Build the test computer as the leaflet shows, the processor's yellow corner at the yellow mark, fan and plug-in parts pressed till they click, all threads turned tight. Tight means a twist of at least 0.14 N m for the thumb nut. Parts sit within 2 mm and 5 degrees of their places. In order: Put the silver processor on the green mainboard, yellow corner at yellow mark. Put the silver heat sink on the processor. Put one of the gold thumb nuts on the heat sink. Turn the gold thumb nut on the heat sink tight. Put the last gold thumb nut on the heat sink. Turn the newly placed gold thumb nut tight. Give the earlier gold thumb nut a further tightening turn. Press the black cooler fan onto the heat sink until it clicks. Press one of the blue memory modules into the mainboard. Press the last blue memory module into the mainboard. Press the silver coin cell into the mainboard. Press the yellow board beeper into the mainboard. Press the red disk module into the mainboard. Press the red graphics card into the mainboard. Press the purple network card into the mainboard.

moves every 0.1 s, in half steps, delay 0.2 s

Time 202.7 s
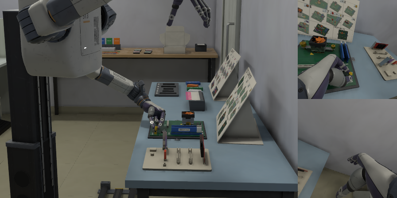C513 R531522614500600500596500472096t515488623i521606624m504606625r487607622l472604602e490488540 L508645747496565424401489496001t517466625i516444627m507456566r490458559l478459553e425571751

L498498500500510500500
L502496498500520500500
L504498497500530500500
L508498497500536500500t498493498e556492527
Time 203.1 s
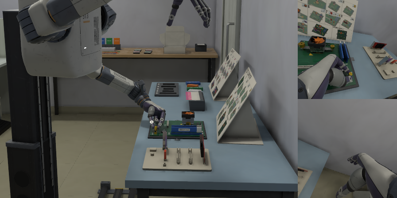C513 R531522614500600500596500472096t515488623i521606624m504606625r487607622l472604602e490488540 L508645746493565424401489500001t515466625i516444627m507456566r490458558l478459553e426571752

L508500497500538500500t500494498i501508497m500500501r500501501
L508498497502540500500t501494498l501500501
L506500497502540500500t502493498i501507498m500500502
L506498497500540500500i501506498r500500501
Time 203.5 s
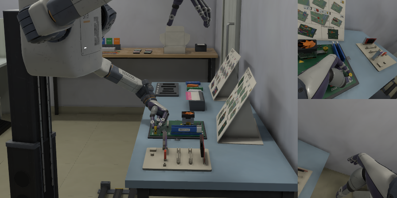C513 R532522614500600500596500472096t515488623i521606624m504606625r487607622l472604602e490488540 L508645746475565428403489523002t512467625i516445626m507456566r490458559l478459553e435570756

L506500497500538502500
L506500497500534502500
L504500497500530500500
L502502498500522500500
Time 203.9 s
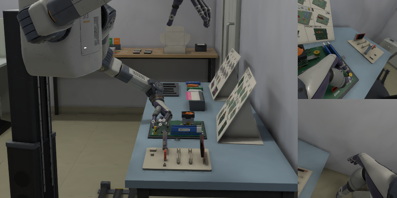C513 R531522614500600500596500472096t515488623i521606624m504606625r487607622l472604602e490488540 L509645746458565437412488547002t513467625i516444626m507456568r490458560l479459554e446570759

L502504498500512500500
L500506500
L500508500
L500510500
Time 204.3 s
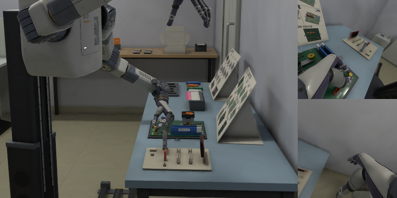C513 R531522614500600500596500472096t515488623i521606624m504606625r487607622l472604602e490488540 L509645745450565443419489558002t514467625i516445626m507456568r490458560l479459554e453570759

L500508500
hold
Lt500491498i501507498
Lm500500499r500500499
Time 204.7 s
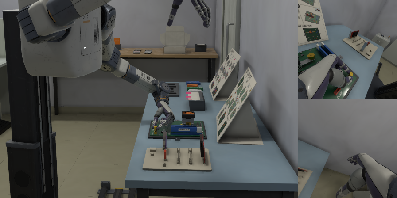C513 R531522614500600500596500472096t515488623i521606624m504606625r487607622l472604602e490488540 L509646745450565443419488558002t515467625i516445626m507456568r490458560l479459554e454571758

Li501508498l500500499
Lm500500498
Lr499500499
hold
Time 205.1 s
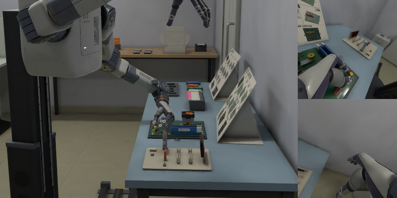C513 R531522614500600500596500472096t515488623i521606624m504606625r487607622l472604602e490488540 L509646745450565443419489558001t515466625i516445626m507456567r490458559l479459554e454571758

hold
L496502501500494500500
L496500501500486500500
L494496503500478500500
L494492503500472500500
L494488503500468500500
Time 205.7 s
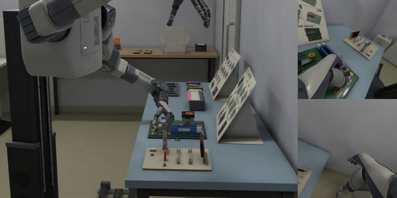C513 R532522614500600500596500472096t515488623i521606624m504606625r487607622l472604602e490488540 L509645746452565441417489555001t515466625i516445626m507456566r490458559l478459553e452571758

L496486503500468500500t500493498i501506498m500500501e446488501
L496488503500474500500r500500501l501500501
L498492502500482500500m500501502
L498496502500488500500t501493498
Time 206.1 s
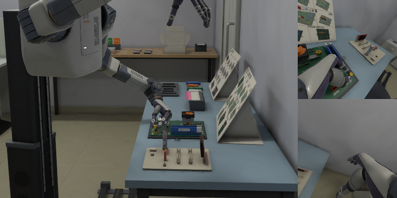C513 R531522614500600500596500472096t515488623i521606624m504606625r487607622l472604602e490488540 L508643746464565433408488538001t514466625i516445626m507456566r490458559l478459553e443569758

L500498502500492500500
hold
hold
hold
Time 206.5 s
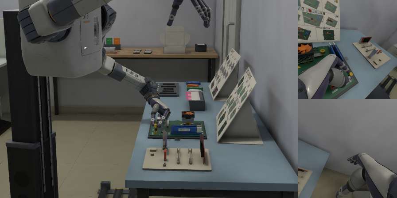C513 R532522614500600500596500472096t515488623i521606624m504606625r487607622l472604602e490488540 L508642746470565430405488529001t514466625i516444626m507457568r490458560l479459554e438568758

hold
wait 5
L499488496506494503500
L501476492513488508500
L498474488520482511500
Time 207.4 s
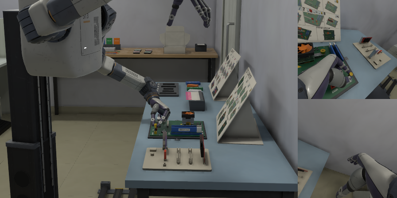C513 R531522614500600500596500472096t515488623i521606624m504606625r487607622l472604602e490488540 L508642746471565430405488529001t514466625i516444626m507457568r490458560l479459554e438568758

L500482484524478515500
L500492482526476517500
L502496484529474518500e469464508
L500500484529474518500e469482498
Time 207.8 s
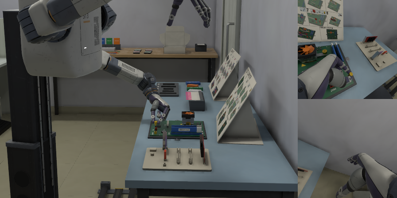C513 R531522614500600500596500472096t515488623i521606624m504606625r487607622l472604602e490488540 L508639744473571435404479517001t514466625i516444626m507457568r490458560l479459554e431561761

L500502484529474518500e472498490
L502502482528474516500e478510485
L502502482528474516500e481526476
L502502482529474518500t502493498i501508497e484540470
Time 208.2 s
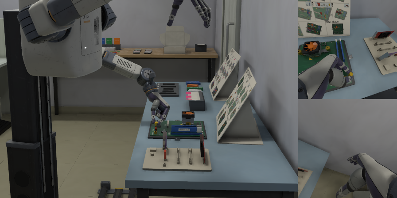C513 R532522614500600500596500472096t515488623i521606624m504606625r487607622l472604602e490488540 L509639741474579445406466495001t514466625i516444626m507457568r490458560l479459554e425556761

L502504484529474518500t502492498e492540473
L502504484529474518500t502491498i501509497m500499499r500500499e506532481
L502506484529474518500m500499498l500500499
L502504484529474518500
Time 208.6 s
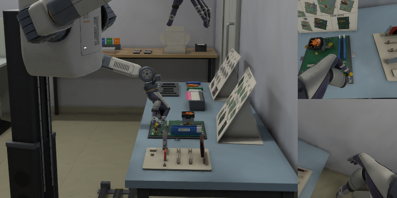C513 R531522614500600500596500472096t515488623i521606624m504606625r487607622l472604602e490488540 L509639738473585455413458472001t514466625i516445626m507457568r490458560l479459554e422563756

L502506484529474518500
L504504483529476518500
L504504483529476518500
L504504483529474518500
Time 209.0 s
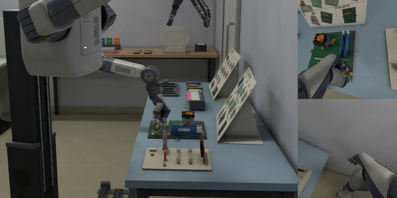C513 R531522614500600500596500472096t515488623i521606624m504606625r487607622l472604602e490488540 L509640736469589467425456450001t514466625i516444626m507455566r490459559l478459553e425567754

L504504483529474518500
L504506481529474518500e566526497
L502506484529476520500
L502506484529476520500
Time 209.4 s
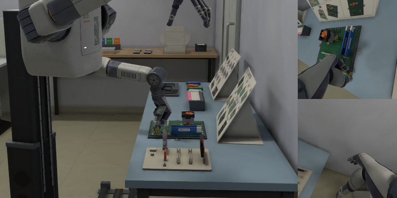C513 R531522614500600500596500472096t515488623i521606624m504606625r487607622l472604602e490488540 L509641733463590478441459430001t514466625i516444626m507456566r490459559l478459553e434574753

L504506483529474518500
L504506483529474518500t501493498i501508498r500499499
L504506481527476519500t501494498i501507498m500500501r500499500e567530473
L505508477525478519500r500500501l500500501e603482516
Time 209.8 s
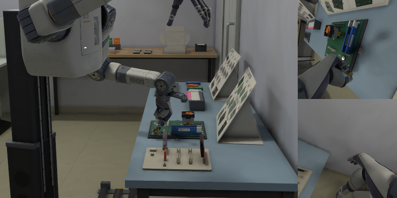C513 R532522614500600500596500472096t515488623i521606624m504606625r487607622l472604602e490488540 L510642730455588489459468415001t514466625i516444626m507456566r490459559l478459553e446580750

L506508481524478517500m500501502e638436550
L505508489526478517500e651416546
L501508492527474519500e642428519
L501510490527474519500t501492498l501500500e628446491
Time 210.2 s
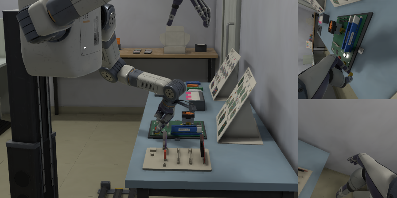C513 R531522614500600500596500472096t515488623i521606624m504606625r487607622l472604602e490488540 L510643726446584496476480405001t514466625i516445626m507456567r490458559l478459554e464578751

L500512488527474519500t501491498i502508497m500499499e611464473
L502522488522478515500r500500499l501500499e586480464
L503536492513486510500m500499498e556498464
L499542496505494505500e531508474
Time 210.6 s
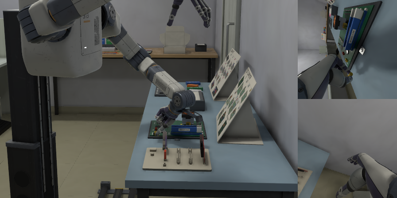C513 R532522614500600500596500472096t515488623i521606624m504606625r487607622l472604602e490487540 L510645725437577502493497400001t514466625i516445626m507456568r490458560l478459554e489567751

L498534500t500493498i500508498e516508484
L500520500t500494498i500507498m500501501e509504491
Lt501494498r500500501l500500501
hold
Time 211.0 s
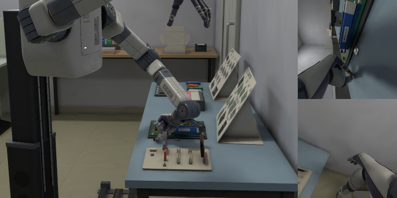C513 R532522614500600500596500472096t515488623i521606624m504606625r487607622l472604602e490488540 L510652724433574503500504400001t514466625i517444626m507455566r490458559l479460553e497568746

Lt503494499i501507498m500500501
L500502500500500500500t501497500i500503499
Lt500501500i500499500m500500499r500500499l500500499
Lt500502500i500498500m500500499
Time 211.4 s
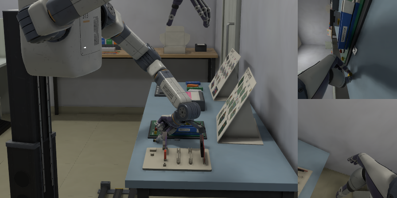C513 R531522614500600500596500472096t515488623i521606624m504606625r487607622l472604602e490488540 L510652724433574503500503400001t513466624i516444626m507456567r490458560l478460554e498568746

Lt500504500i499496500
Lt501507500i499491499m500500502r500500502l500500501
Lt502506499i499493499m500499503r500500503l501501504
Lt502500499i500496499m499499504r500500504
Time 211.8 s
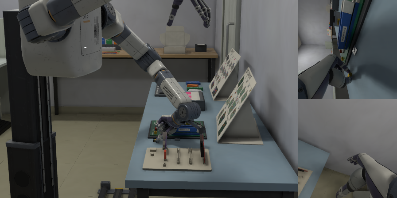C513 R531522614500600500596500472096t515488623i521606624m504606625r487607622l472604602e490488540 L510653724433574503500504400004t512468625i516442626m507456566r490459559l478460553e498568745

Lm499499503l501501504
Lt501497500i500501500r500500502l500500502
Lt501501500i500499500m500500502r500500502l500500502
L500486500t501503500i500498500e507486507
